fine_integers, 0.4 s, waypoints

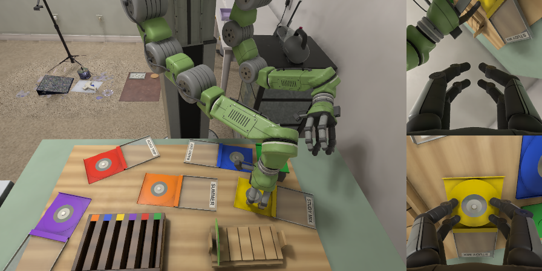R 611 -14 33, 0 0 -100, -79 61 0, 58, tips 19 -37 147, 18 37 147, -18 37 147, -18 -37 147. L 617 156 196, 75 -59 -30, 24 66 -71, 14, tips 18 15 147, 18 -15 147, -18 -15 146, -18 15 147. Base. Camera 832 -314 662, -61 28 -75, 38 93 4
61120,-1370,3287,13883,-28167,58,5760,1868,-3689,14678,1842,3671,14684,-1842,3674,14680,-1842,-3668,14672,61727,15621,19568,-1660,20035,-10091,1408,1843,1512,14696,1842,-1496,14675,-1842,-1466,14634,-1842,1474,14665,0,0,0

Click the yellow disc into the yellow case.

61055,-1387,1460,13882,-28165,58,5748,1869,-3664,14676,1842,3653,14695,-1842,3732,14702,-1842,-3650,14683,61666,15605,19613,-1662,20036,-10093,1387,1843,1467,14649,1842,-1474,14631,-1842,-1478,14630,-1842,1450,14627,-6,-1,4
